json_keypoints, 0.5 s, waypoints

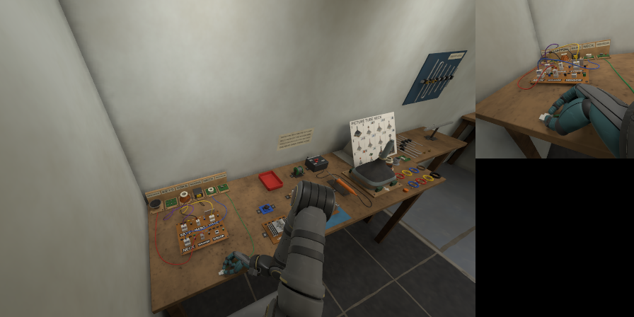R 342 40 778, -1 82 -57, 100 -1 -3, 0, tips 14 31 102, 15 48 103, 5 36 61. Base. Camera 20 124 1544, 74 -31 -59, -39 -92 0
{"arm": {"points": [342.7, -58.1, 847.4, 331.8, 40.3, 778.8, 351.8, 40.1, 778.2], "thumb": [13.7, 30.8, 102.1], "index": [14.9, 47.6, 102.6], "middle": [5.0, 36.3, 61.2]}, "base": [0.0, 0.0, 0.000]}

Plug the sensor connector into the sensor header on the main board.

{"arm": {"points": [343.2, -56.7, 839.1, 321.7, 41.6, 770.8, 361.3, 41.5, 769.6], "thumb": [11.0, 15.8, 105.1], "index": [11.9, 60.8, 105.9], "middle": [5.0, 36.4, 61.1]}, "base": [0.1, 0.0, 0.000]}
